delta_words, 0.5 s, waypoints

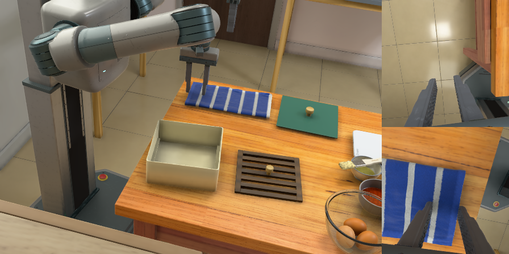R 80 887 1443, 0 100 0, -98 0 20, 47. L 209 754 1711, 0 100 0, -20 0 -98, 32. Base. Camera 917, 4 59 81, 100 -7 0

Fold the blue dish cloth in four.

R right 1 down 13 away 1 cw 1 close 8 L right 0 B500500500
